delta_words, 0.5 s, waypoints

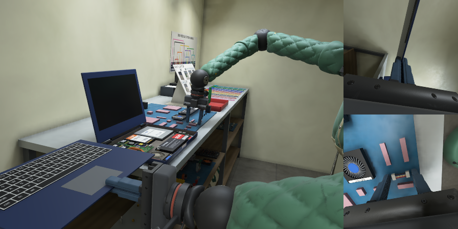R 125 321 1228, -6 100 2, 93 6 -37, 50. L -99 254 456, -93 0 37, 0 -100 0, 3. Base. Camera 343, 1 23 97, 100 -6 0

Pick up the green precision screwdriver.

R left 1 up 25 tipaway 0 L up 1 tipleft 1 close 3 B500500500
